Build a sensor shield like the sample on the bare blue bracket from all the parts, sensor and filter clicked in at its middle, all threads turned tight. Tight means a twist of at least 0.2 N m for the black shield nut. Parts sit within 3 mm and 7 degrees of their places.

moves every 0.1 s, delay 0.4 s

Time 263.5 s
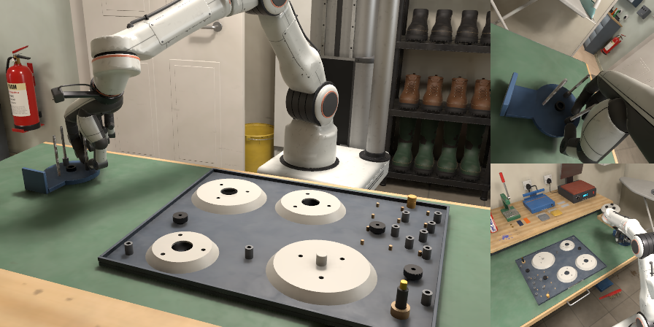C521 R412609516500600503436498577009t524545654i525589657m509561604r486558592l470556584e508519563

R501497501
R501492501e500493500
R500485501e499486499
R500479500e499481499
R501474501e500479500
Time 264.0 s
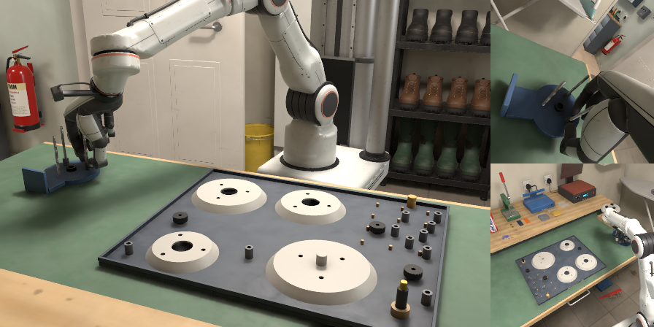C521 R412608516500600503436498577009t524545654i525589657m509561605r486557594l469556585e508519563

R501474501e500479500
R501477501e500480500
R500480500e499481499
R500480500e499480499
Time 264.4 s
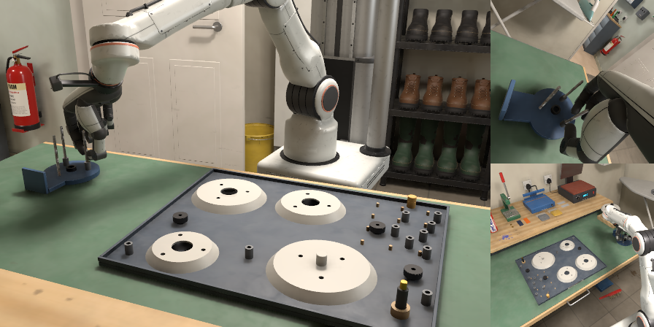C521 R412601516500600503436498577009t524545654i525589657m509561605r486557594l469556585e508511563

R501479501e499479499
R501478501e500479500
R501478501e500480500
R501480501e499481499
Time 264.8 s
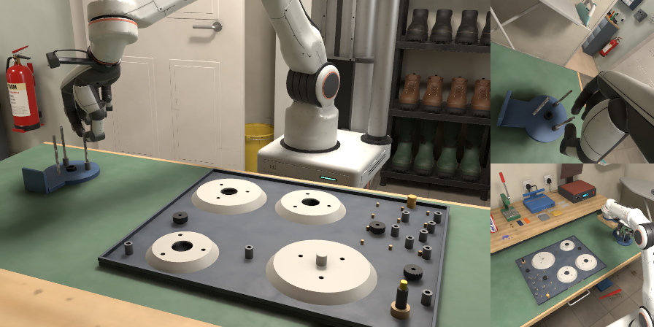C521 R412591516500600503436498577009t524545654i525589657m509561605r486557594l469556585e508503563

R500482501e499481499
R500488501e498483498
hold
hold
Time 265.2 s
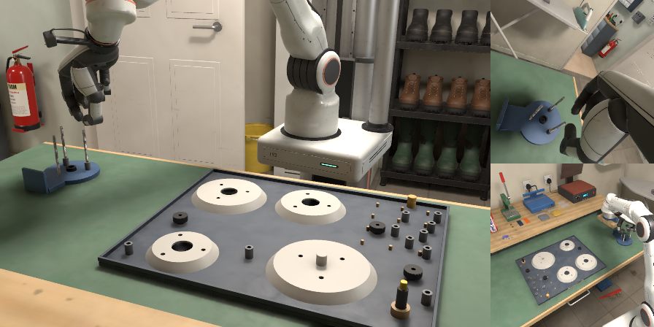C521 R412582516500600503436498577009t524545654i525589657m509561605r486557594l469556585e509494563

hold
R501497501
hold
R503499498500499500500t500496500i499503500
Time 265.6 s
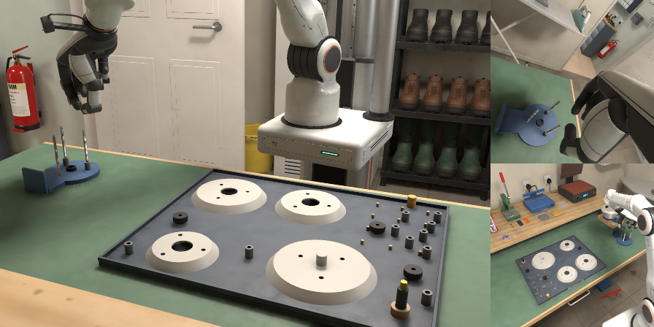C521 R412578516501600503436498577009t524545654i525589657m509561605r486557594l469556585e508489563

R510502491500494500500
R518504482500487500500
R527506472500480500500i500501500
R533507466499476500500
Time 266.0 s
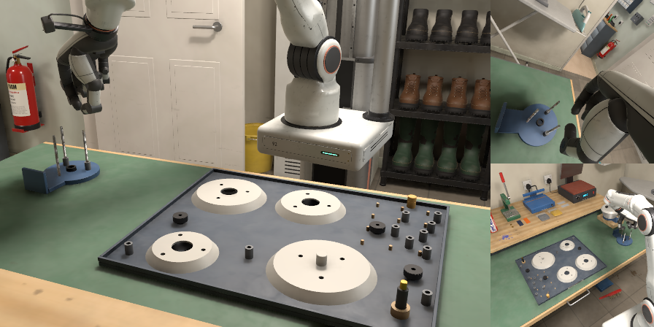C521 R412578516500600503436498577009t524545654i525589657m509561605r486557594l469556585e508489563

R536509464499474500500
R537509463499473500500
R537509463499474499500
R536508463499474499500
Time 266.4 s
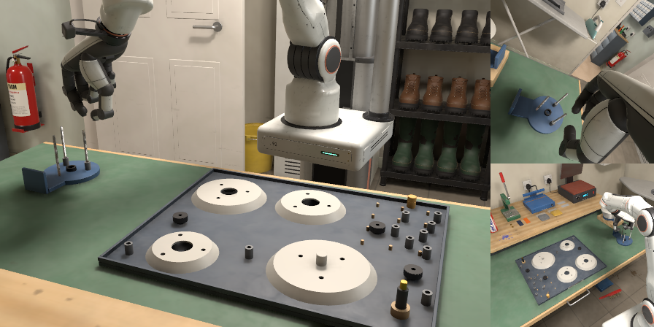C521 R420581507500600503420498561015t524541654i524592657m509561605r486557594l469556585e516485564

R536509463499474499500
R536509463498474499500
R536508463498473499500
R536508463498473499500
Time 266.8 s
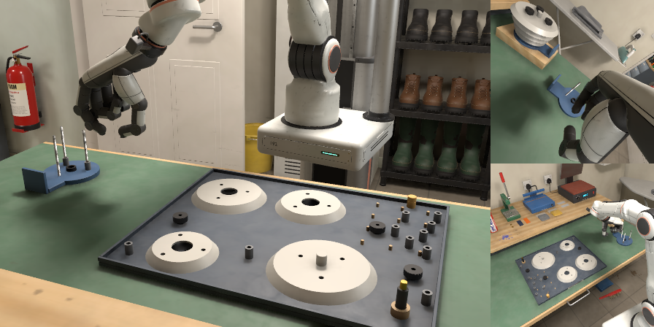C521 R436585490500600504403499525015t524540654i524592657m509561605r486557594l469556585e523482565

R536509463498473499500
R535509463498473499500
R535509464498474498500
R535509464498474498500
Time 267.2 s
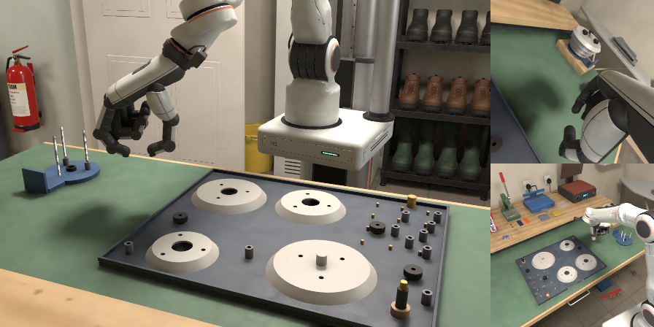C521 R451589474499600503401499485015t524541654i525592657m509561605r486557594l469556585e527482565

R535509463498474499500
R535508463498474499500
R535508464498474499500
R534508464498473498500
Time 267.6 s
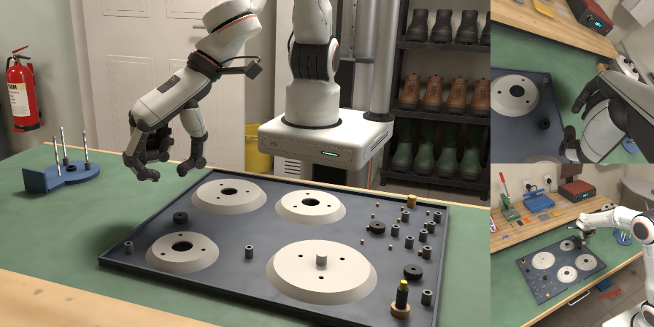C521 R467594457499600503415501448015t524541654i524592657m509561605r486557594l469556585e529483562

R531508466498475498500
R530507467498477498500
R525506473498481499500
R518504480497486499500
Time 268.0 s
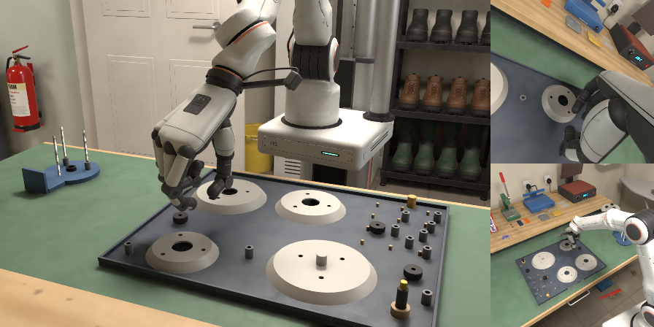C521 R482598441499600502441501419015t524541654i525592657m509561605r486557594l469556585e529486555

R510501489498492498500
R504499497
hold
hold
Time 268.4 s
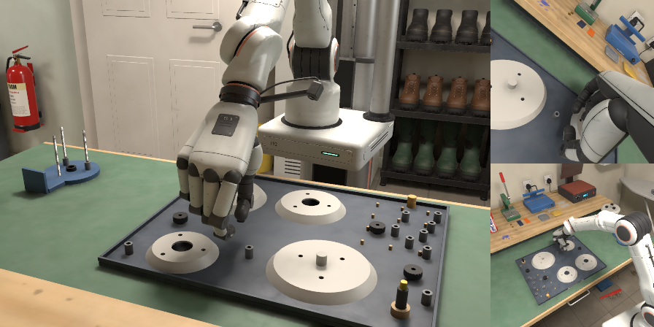C521 R494602428499600502470502405015t524541654i525592657m509561605r486557594l469556585e528491548

R499499501
R499499501499500500500
R500503501t500506500i500495500
R503510501
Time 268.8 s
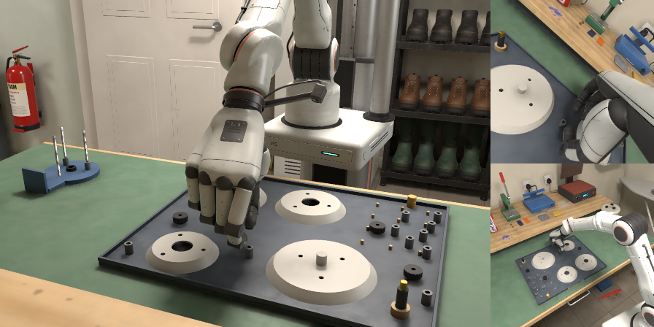C521 R496602426500600501474501403015t524541654i524592657m509561605r486557594l469556585e528491547

R504516500i500495500
R503517500i501494500
R501512501t500501500
R500505501t500502500i501494499
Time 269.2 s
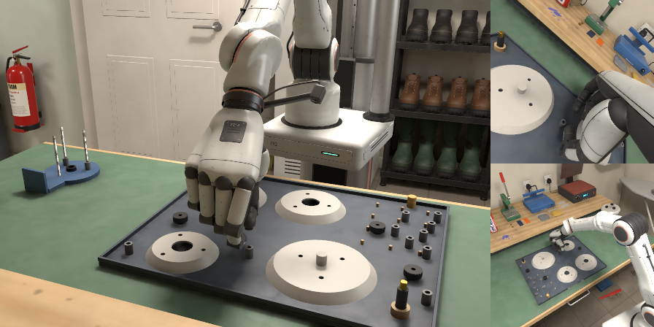C521 R496603426500600500474500403011t524543655i525590657m509561605r486557594l469556585e528492547

Rt500503500i500494499
Rt500503500i500495500
Rt500504500i500495500
Rt500499500i500499500
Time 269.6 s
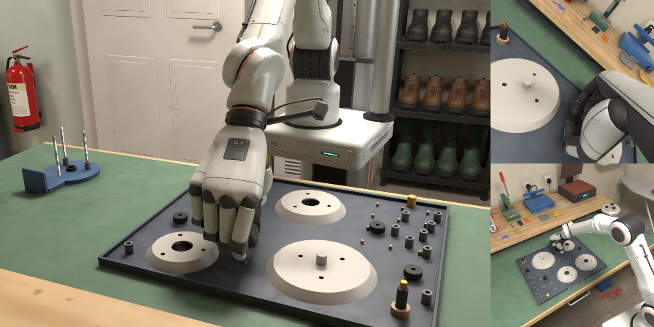C521 R497610425500600500474500403004t524547655i526584657m509561605r486557594l469556585e527494544

Rt501501499i501498498m500501499r500501498l501500498
Rt501502498i501497497m500500495r500500496l501500496
Rt501505498i501496498r500500496
Rt500504499m500500495r500500496l501501496
